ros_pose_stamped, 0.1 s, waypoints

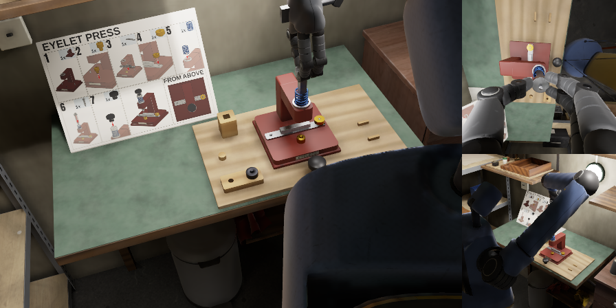R 602 164 270, 0 0 -100, -94 -34 0, 21, tips 0 -22 176, 15 20 178, -15 24 178. Base. Camera -296 183 932, 68 13 -72, 9 -99 -9
pose: {position: {x: 0.6025, y: 0.1640, z: 0.2702}, orientation: {x: 0.820, y: -0.573, z: -0.001, w: 0.000}}
gripper: {position: 0.0213}
thumb: {thumb_x: 0.0000, thumb_y: -0.0218, thumb_z: 0.1757}
index: {index_x: 0.0152, index_y: 0.0201, index_z: 0.1775}
middle: {middle_x: -0.0152, middle_y: 0.0237, middle_z: 0.1777}
base: {forward: 0.0000, left: 0.0000, turn_left: 0.000}

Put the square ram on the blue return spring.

pose: {position: {x: 0.6025, y: 0.1640, z: 0.2642}, orientation: {x: 0.822, y: -0.569, z: -0.001, w: -0.001}}
gripper: {position: 0.0068}
thumb: {thumb_x: 0.0000, thumb_y: 0.0002, thumb_z: 0.1667}
index: {index_x: 0.0152, index_y: 0.0032, index_z: 0.1714}
middle: {middle_x: -0.0152, middle_y: 0.0037, middle_z: 0.1707}
base: {forward: -0.0002, left: 0.0005, turn_left: -0.001}
